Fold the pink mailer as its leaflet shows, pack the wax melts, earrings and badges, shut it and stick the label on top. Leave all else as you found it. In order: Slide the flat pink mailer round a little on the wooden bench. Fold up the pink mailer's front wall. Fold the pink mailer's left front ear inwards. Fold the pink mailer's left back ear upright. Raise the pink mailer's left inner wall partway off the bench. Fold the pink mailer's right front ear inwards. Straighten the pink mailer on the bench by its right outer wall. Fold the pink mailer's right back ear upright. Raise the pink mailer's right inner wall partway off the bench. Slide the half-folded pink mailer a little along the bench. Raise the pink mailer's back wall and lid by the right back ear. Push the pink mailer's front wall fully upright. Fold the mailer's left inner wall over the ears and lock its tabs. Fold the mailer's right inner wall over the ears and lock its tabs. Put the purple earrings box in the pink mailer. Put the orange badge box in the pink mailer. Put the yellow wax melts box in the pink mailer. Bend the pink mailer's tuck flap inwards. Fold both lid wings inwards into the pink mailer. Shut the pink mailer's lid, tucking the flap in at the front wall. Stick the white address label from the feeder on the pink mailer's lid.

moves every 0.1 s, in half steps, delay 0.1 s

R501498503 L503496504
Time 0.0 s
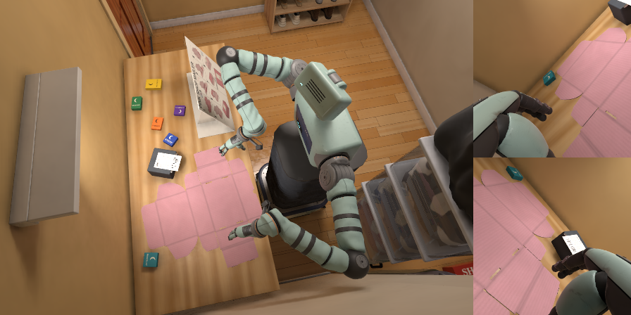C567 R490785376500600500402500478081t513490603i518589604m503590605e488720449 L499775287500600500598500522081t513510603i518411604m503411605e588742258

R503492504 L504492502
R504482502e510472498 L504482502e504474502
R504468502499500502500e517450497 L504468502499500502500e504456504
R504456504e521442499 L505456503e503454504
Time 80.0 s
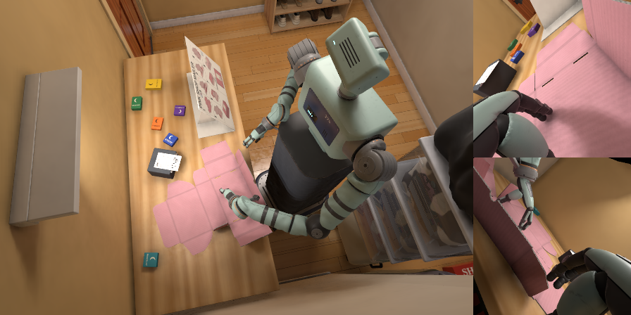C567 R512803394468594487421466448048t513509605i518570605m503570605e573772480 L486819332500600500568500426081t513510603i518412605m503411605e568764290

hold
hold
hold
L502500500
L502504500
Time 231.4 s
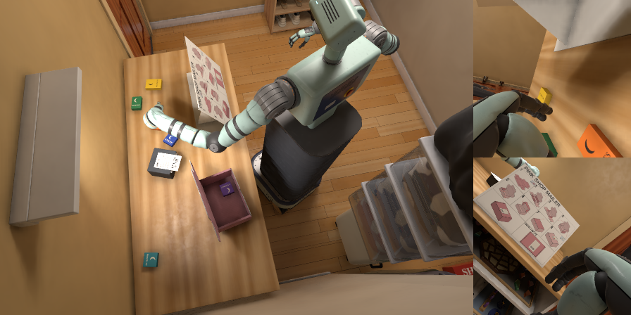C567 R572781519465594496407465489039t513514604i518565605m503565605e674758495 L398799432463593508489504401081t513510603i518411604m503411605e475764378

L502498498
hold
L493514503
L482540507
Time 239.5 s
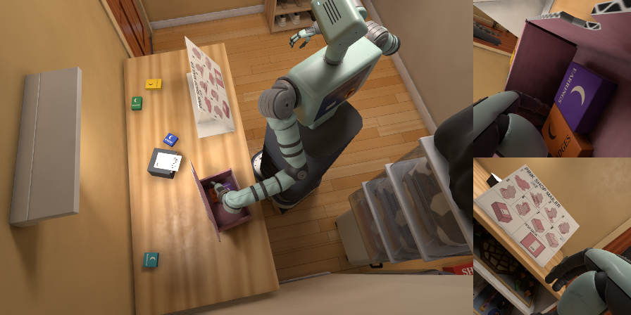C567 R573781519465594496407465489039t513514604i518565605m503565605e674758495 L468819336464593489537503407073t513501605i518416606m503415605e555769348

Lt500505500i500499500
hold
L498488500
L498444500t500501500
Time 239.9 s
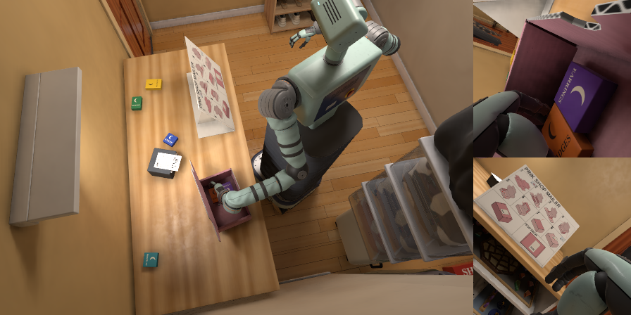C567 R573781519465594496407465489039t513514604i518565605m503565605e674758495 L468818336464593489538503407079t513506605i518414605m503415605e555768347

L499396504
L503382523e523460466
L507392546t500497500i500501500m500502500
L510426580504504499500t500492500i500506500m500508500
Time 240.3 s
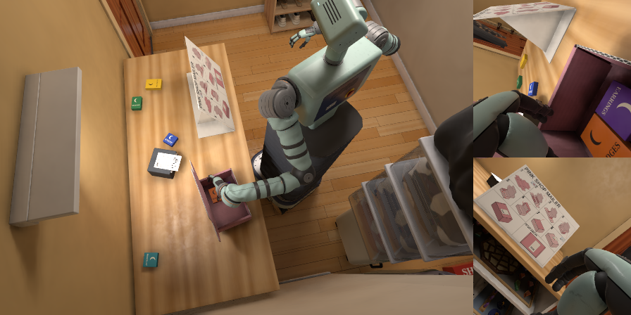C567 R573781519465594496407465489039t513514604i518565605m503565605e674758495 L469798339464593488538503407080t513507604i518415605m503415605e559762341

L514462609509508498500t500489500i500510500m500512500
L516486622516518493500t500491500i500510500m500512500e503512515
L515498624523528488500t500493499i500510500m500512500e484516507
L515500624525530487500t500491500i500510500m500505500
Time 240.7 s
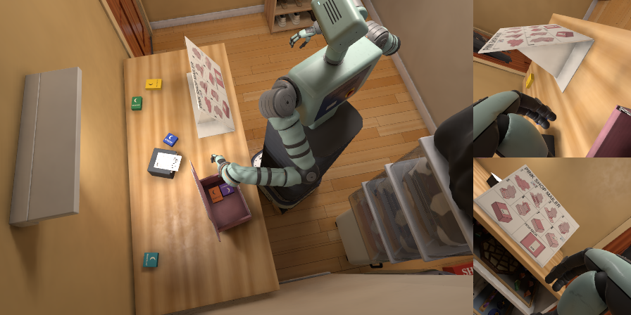C567 R573781519465594496407465489039t513514604i518565605m503565605e674758495 L473791366468595502526511404054t513495605i518427606m503429605e561761342

L516500622525530487500t500492500i500503500m500505500
L518496622527532487500t500497500i500504500m500503500
L522488621527532487500t500497500
L526478620525532487500i500503499e445496470
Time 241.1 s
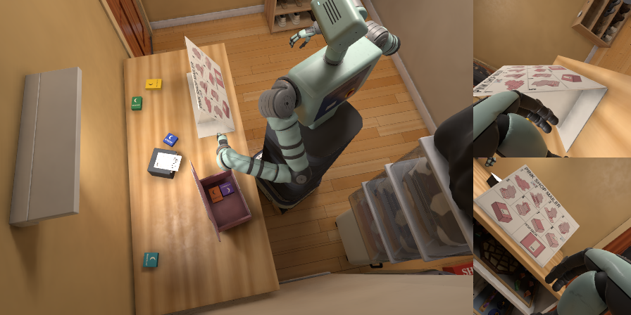C567 R573781519465594496407465489039t513514604i518565605m503565605e673758495 L478790393480595525506527404042t513488605i518433606m503434605e554765342

L531470617526532485500t500499500e437494467
L536466614526530485500t500499500
L536464614525530487500
L536462614527532487500
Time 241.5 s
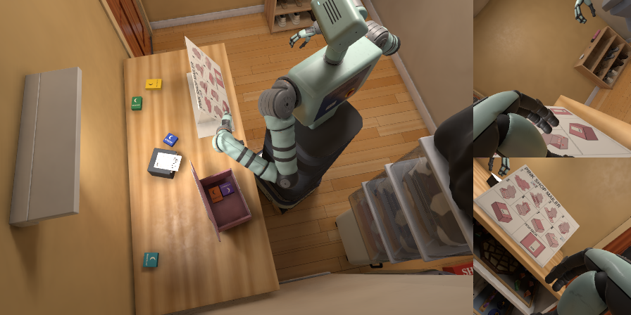C567 R573781519465594496407465489039t513514604i518565605m503565605e673757494 L485784416496591542490542410040t513487605i518435605m503434605e543765339

L534460613527532487500e429544547
L534460613525530487500e430548563
L535460616525530487500e432544574
L534462613526530485500e436540585
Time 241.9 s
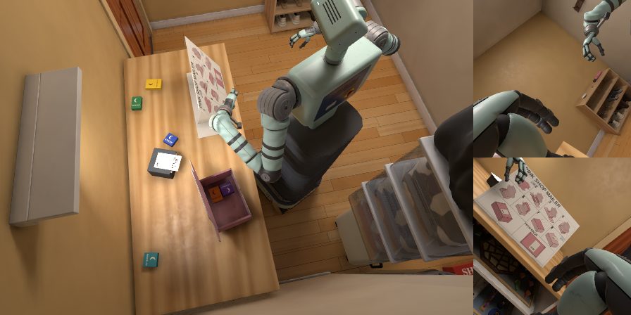C567 R573781519465594496407465489039t513514604i518565605m503565605e674758495 L494775444518579558474561425039t513487605i518435605m503434605e525777352

L532464605523530486500e443534588
L521476566516518493500e468520559
L507488524
hold
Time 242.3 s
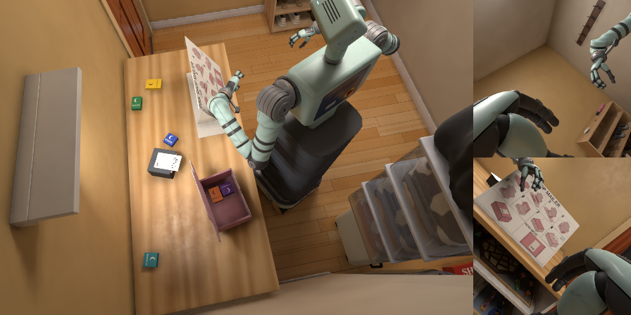C567 R572781519465594496407465489039t513514604i518565605m503565605e674758495 L499770459532571563468570436039t513487605i518435605m503434605e517781364

hold
hold
hold
L500498500
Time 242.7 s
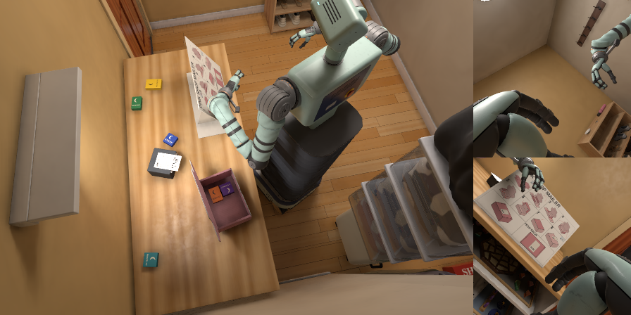C567 R573781519465594496407465489039t513514604i518565605m503565605e674758495 L499770459531571564468571437039t513487605i518435605m503434605e517781364

hold
hold
hold
E494500
E475501
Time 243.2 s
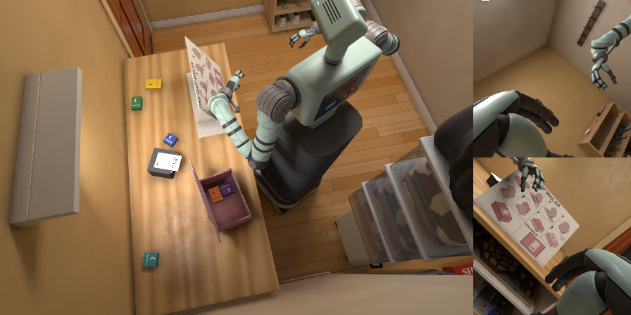C567 R573781519465594496407465489039t513514604i518565605m503565605e674758495 L500770459531571564469571437039t513487605i518435605m503434605e517781364

E446502
E414503
E385504
E363505
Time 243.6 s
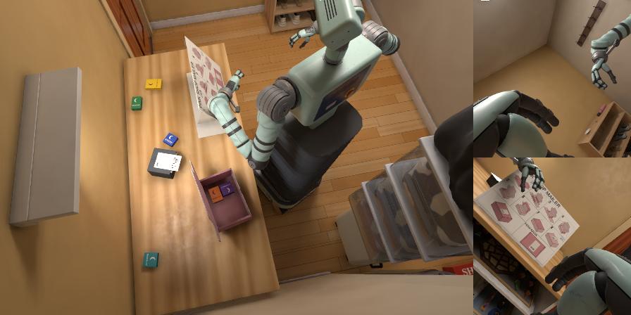C567 R573781519465594496407465489039t513514604i518565605m503565605e674758495 L499770459531571564469571437039t513487605i518435605m503434605e517781364

E351506
E348506
E356506
E374505
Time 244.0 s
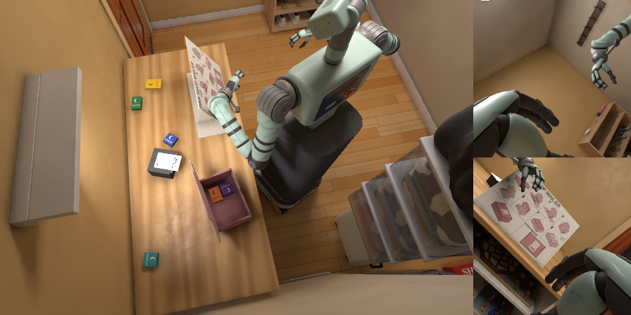C567 R573781519465594496407465489039t513514604i518565605m503565605e674758495 L499770459531571563469571437039t513487605i518435605m503434605e517781364

E399504
E432502
hold
hold
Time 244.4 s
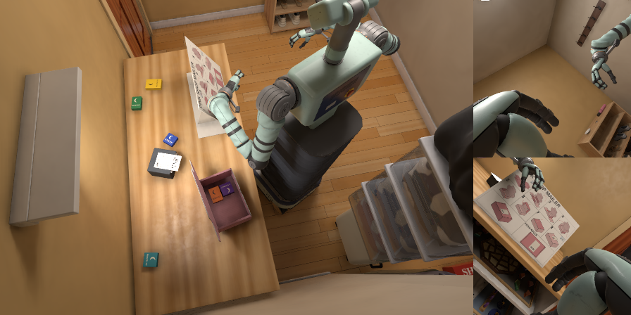C567 R573781519465594496407465489039t513514604i518565605m503565605e674758495 L500770459531571563468571437039t513487605i518435605m503434605e517781364

hold
hold
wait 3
B500500501
B500498505
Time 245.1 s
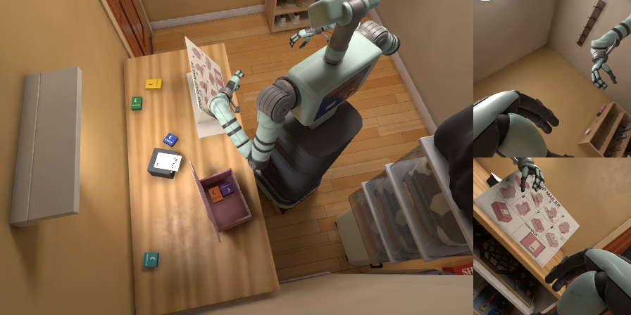C567 R572781519465594496407465489039t513514604i518565605m503565605e673758495 L499770459531571564469571437039t513487605i518435605m503434605e517781364

B501496511
B502493517
B502491522
B503489528
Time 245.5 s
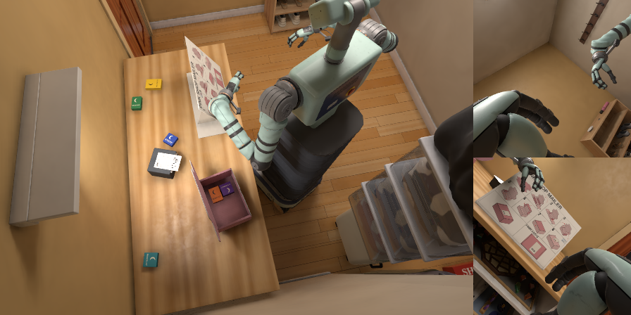C567 R569781521465594494408465485039t513514604i518565605m503565605e672758501 L499770457528570565472571435039t513487605i518435605m503434605e522781363

B503487534
B504484540
B505482545
B505481550
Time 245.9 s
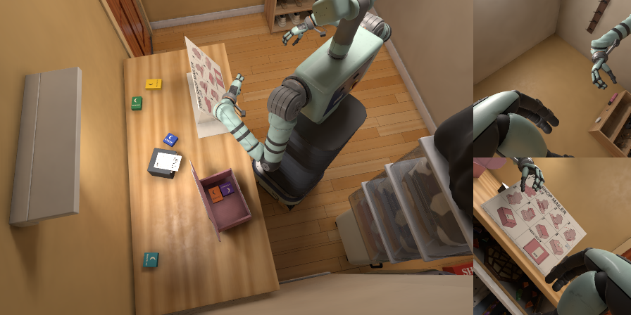C567 R563781524466594491410465475039t513514604i518565605m503565605e668758513 L500770453521570568478571433039t513487605i518435605m503434605e530781363

B505479554
L500498500 B506477559
B507476563
B507474567
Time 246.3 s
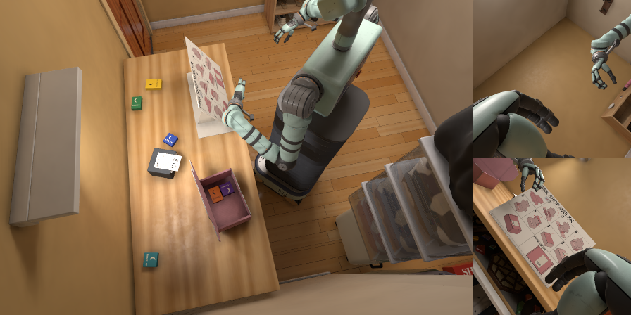C567 R550781528469594484416465458039t513514604i518565605m503565605e653758540 L503770446508571571492571430039t513487605i518435605m503434605e551781364

B508473570
B508472574
B508471576
B509469578
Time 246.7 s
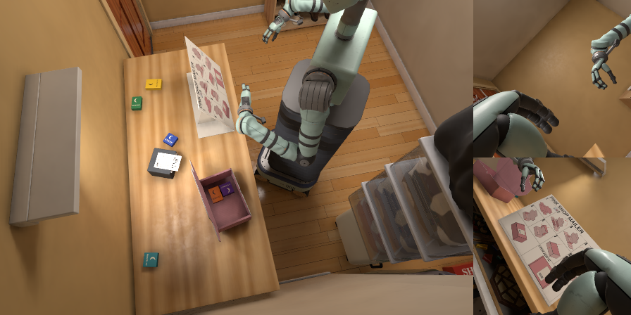C567 R535781529473594477428465440039t513514604i518565605m503565605e633758564 L507770439491571570508571430039t513487605i518435605m503434605e573781370

B509469580
B509469581
B510468582
B510468584
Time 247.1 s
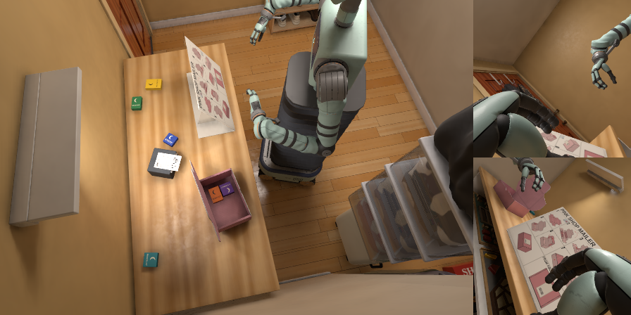C567 R520781528479594472443465426039t513514604i518565605m503565605e612758581 L512770433476571567523571433039t513487605i518435605m503434605e589781378

B509468584
B509468583
B510468582
B510469582
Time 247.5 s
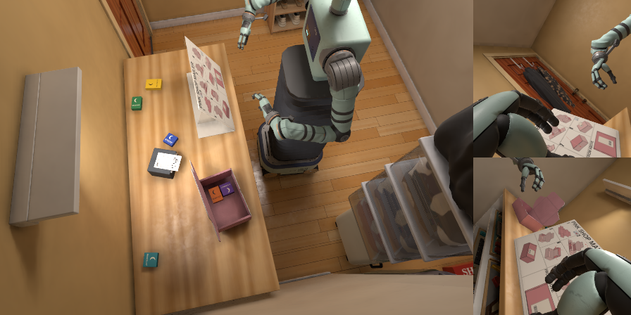C567 R501781520488594467467465413039t513514604i518565605m503565605e569758599 L521770428458571557541571443039t513487605i518435605m503434605e613781400

B509470579
B508470577
B508471575
B508472573
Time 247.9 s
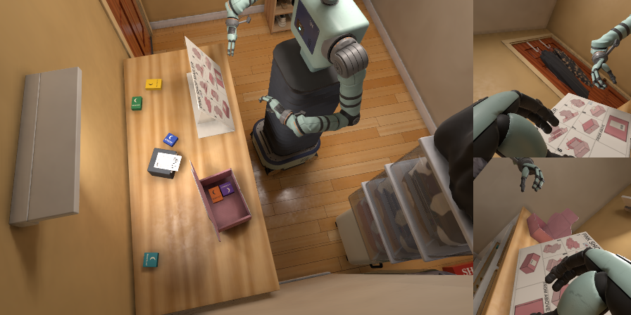C567 R488781510496594465489465407039t513514604i518565605m503565605e535758603 L529770425446571545554571455039t513487605i518435605m503434605e625781420

B508473570
B507474566
B507476562
B506478557
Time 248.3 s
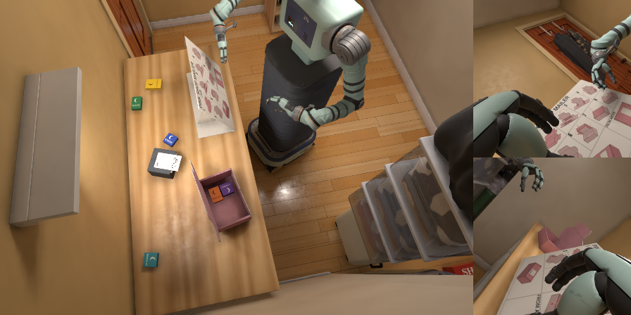C567 R479781501502594465506465407039t513514604i518565605m503565605e512758601 L536770425438571535561571465039t513487605i518435605m503434605e631781435

B506479553
B505481549
B504483544
B504485538
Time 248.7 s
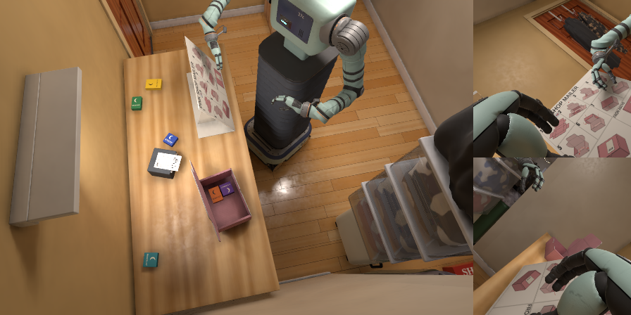C567 R473781491508594466521465409039t513514604i518565605m503565605e489758595 L541770425433571524566571476039t513487605i518435605m503434605e633781451

B503488532
B502490527
B502492522
B502494516
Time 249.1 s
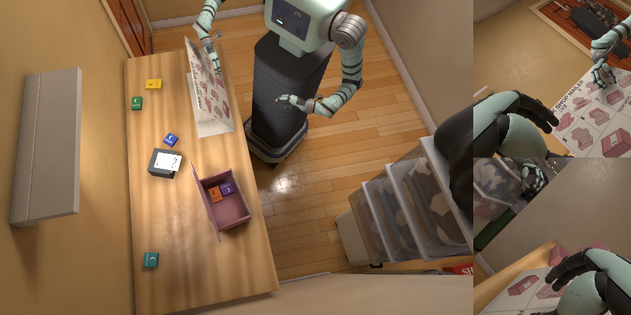C567 R471781484512594467530465411039t513514604i518565605m503565605e474758588 L545770426431571517568571483039t513487605i518435605m503434605e634781463

B501496509
hold
hold
hold
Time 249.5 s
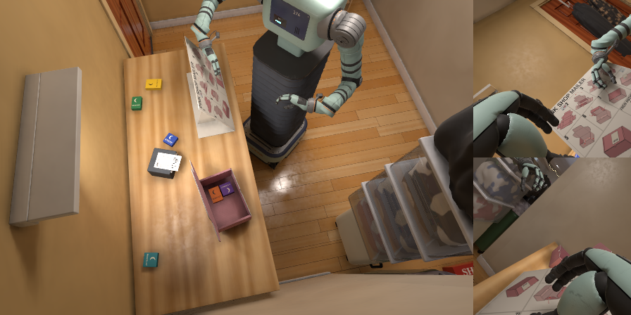C567 R470781483512594467531465412039t513514604i518565605m503565605e471758587 L546770426431571516569571484039t513487605i518435605m503434605e634781464

R490448513t500497500i500503500m500503500
R475398526t500492500i500508500m500508500
R470382530t500487500i500513500m500513500e459422524
R467382530500500500500t500483500i499516500m500516500e467424520
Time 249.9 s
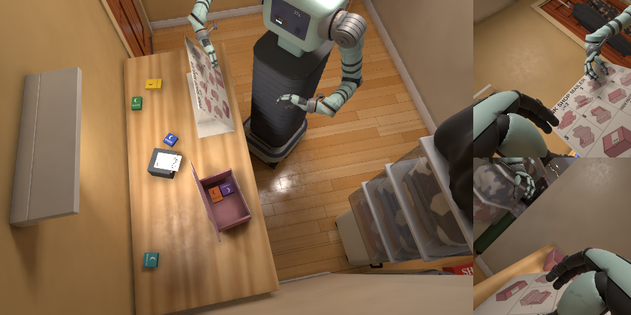C567 R466764488512594467531465412054t513507605i518573605m503573605e465746591 L546770426431571516569571484039t513487605i518435605m503434605e634781464

R462386527503504502500t500486500i499511501m500514500
R451392518505508506500t500491499
R427416500506510509500i500503500
R405446484507510510500
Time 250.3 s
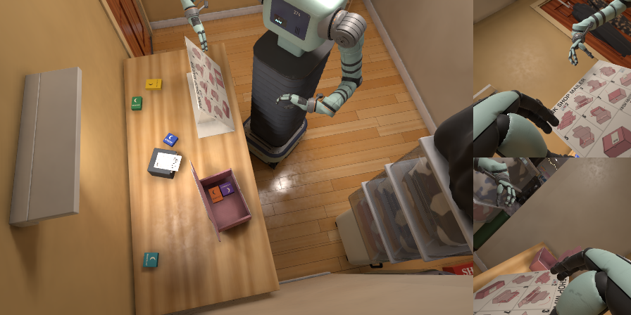C567 R456743492507595469529469410080t512493604i517585606m503586605e460732594 L546770426431571516569571484039t513487605i518435605m503434605e634781464

R392480467509512512500
R390508457509512512500
R389524454509512512500e463512432
R392534457508514513500
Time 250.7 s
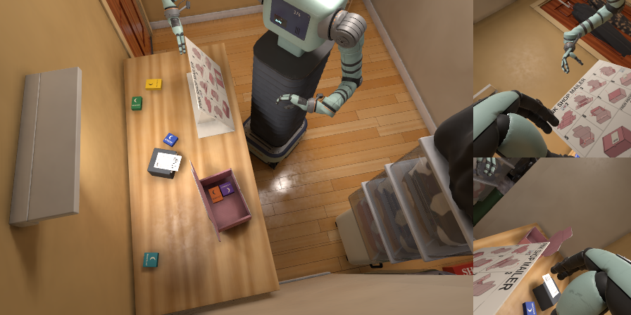C567 R429742484497597477523478405081t512492604i517585605m503587605e449724580 L546770426431571516569571484039t513487605i518435605m503434605e634781464

R398546466508514513500
R404560478508512513500
R415576494508512513500
R426588512508514513500
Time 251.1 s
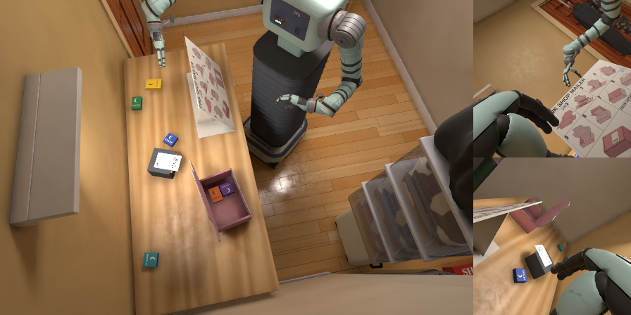C567 R410754479488598482516484403081t512492604i517585605m503587605e445729570 L546770426431571516569571484039t513487605i518435605m503434605e634781464

R440596527508514513500
R452604537510512513500
R459606542510512513500
R459606544509512512500
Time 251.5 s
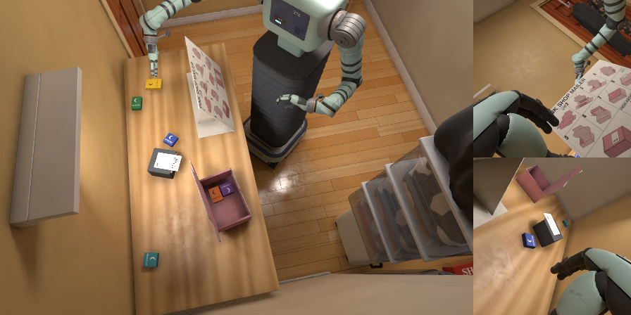C567 R396776485479597490508492401081t512492604i518585605m503587605e447738567 L546770426431571516569571484039t513487605i518435605m503434605e634781464

R458606543507510510500
R463598540506506509500
R478562526
hold
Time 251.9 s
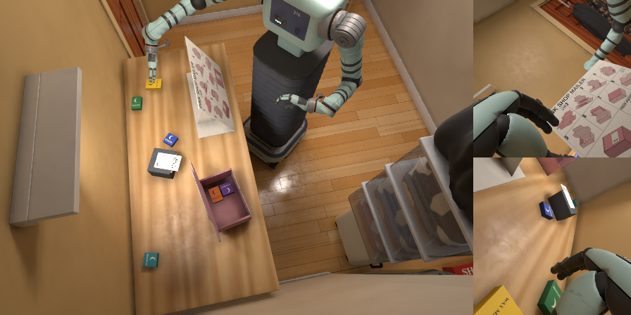C567 R387797494473596495503496400081t512492604i518585605m503587605e451747565 L546770426431571516569571484039t513487605i518435605m503434605e634781464

hold
hold
hold
R503498500
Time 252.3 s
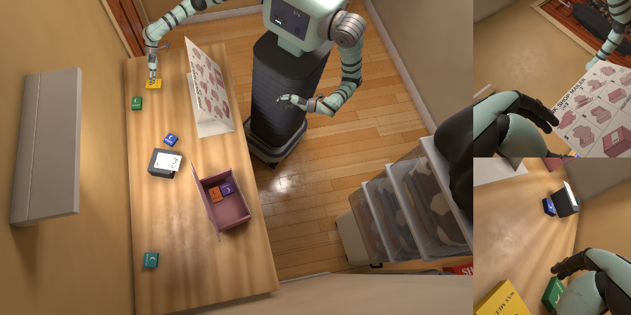C567 R387798494472596496503496400081t512492604i518585605m503587605e452748564 L546770426431571516569571484039t513487605i518435605m503434605e634781464

R502496497
hold
hold
hold
R494526501500502500500
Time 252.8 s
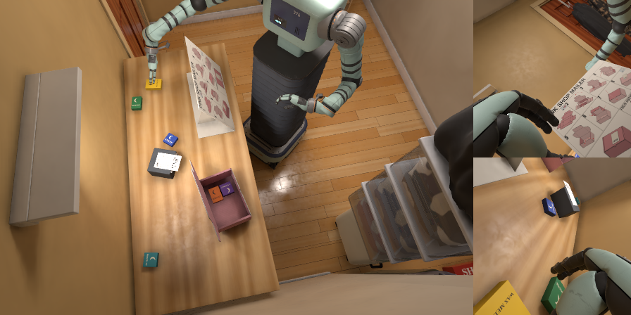C567 R386798494472596496503496400081t512492604i518585605m503587605e452748564 L546770426431571516569571484039t513487605i518435605m503434605e634781464

R484556501500504500500
R479566502500506500500
R480564503
R487548500
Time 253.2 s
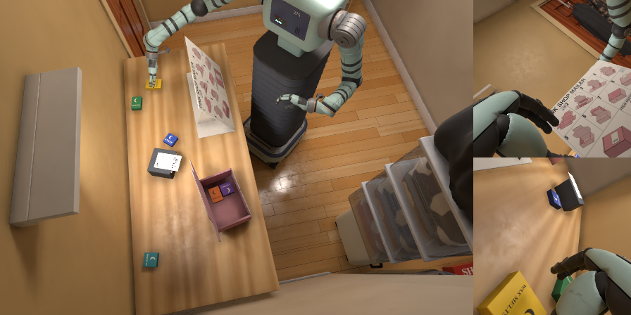C567 R383809494473596496500496400081t512492604i518585605m503587605e452752557 L546770426431571516569571484039t513487605i518435605m503434605e634781464

R496530499
R500522500
R500518500
R500510500
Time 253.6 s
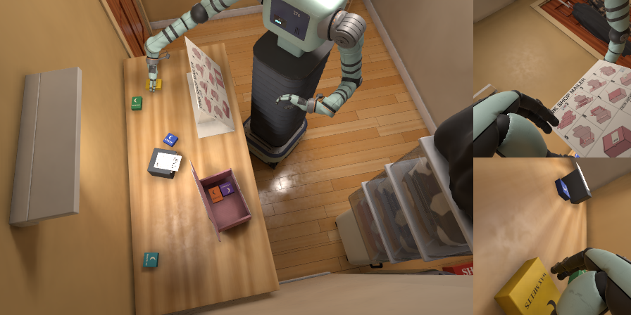C567 R381819494473596496500496400081t512492604i518585605m503587605e453754548 L546770426431571516569571484039t513487605i518435605m503434605e634781464

hold
R502496501
Rt500505501i500499500m500498500
Rt500511501i500494500m500492500
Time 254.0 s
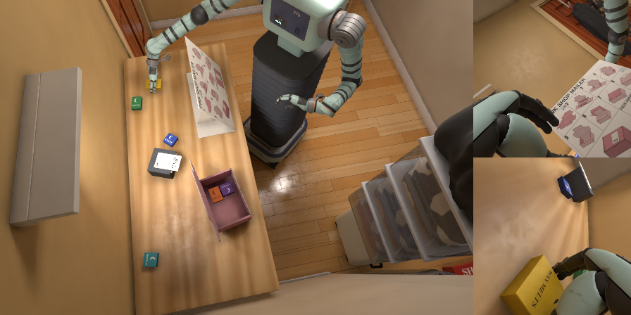C567 R381820494473596497500496400081t512492604i517585605m503587605e453754547 L546770426431571516569571484039t513487605i518435605m503434605e634781464

Rt500514501i500491500m500488500
Rt500511500i500493499m500488500
Rt500497500i500492499m500488500
Ri500490499m500495500
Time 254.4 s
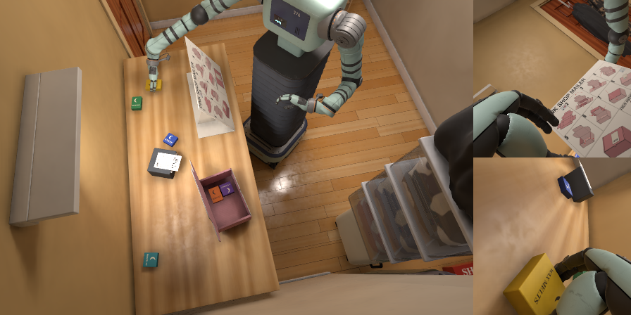C567 R381820494473596497500496400058t513505605i517576606m503575605e453754547 L546770426431571516569571484039t513487605i518435605m503434605e634781464

Ri500489500m500502500
Rt500505500i500502500m500501499
Rt501513500i500503500m500499499
Rt501516500i500499500m500496499
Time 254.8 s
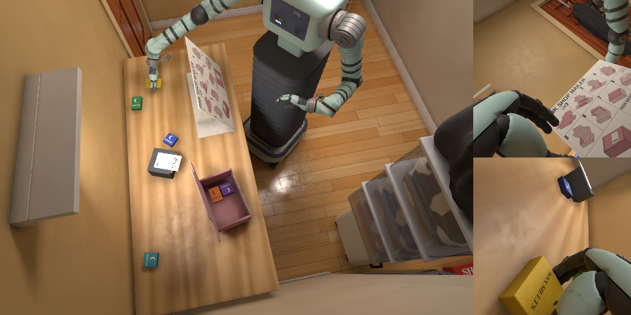C567 R381820494473596497500496400059t512500605i517571605m503573605e453754547 L546770426431571516569571484039t513487605i518435605m503434605e634781464

Rt500510500i500494500
Rt500509500i500491500m500494500
hold
hold
R513444502t500510500 L488492479500488493500
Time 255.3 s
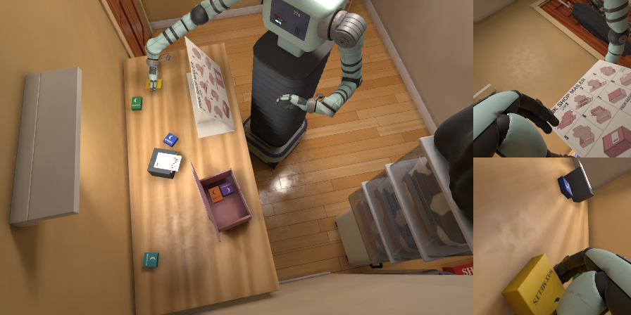C567 R381820494473596497500496400055t513503605i518571605m503571605e453754547 L546770426431571516569571484039t513487605i518435605m503434605e634781464

R526392505 L474486458502476484500
R538376509498498499500 L470484453502472481500e470504460
R540374510496496495500 L470484450502472481500e464504458
R540376510494490491500 L468484449502472481500e461502456
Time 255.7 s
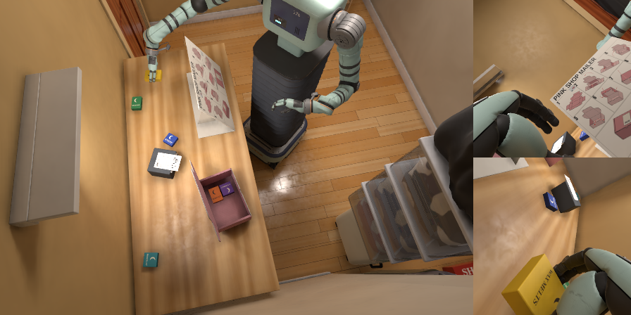C567 R387799495473596496500496400055t513503605i518571606m503571605e452750563 L540768417438578507578562496039t513487605i518435605m503434605e630782458

R540378510491484486500 L468486446502470481500e458500453
R542378504490480483500 L468486446502470481500e456498452
R547380498490480483500 L468486449500470480500e451496448
R556384489489480482500 L468484449500472480500e447492450
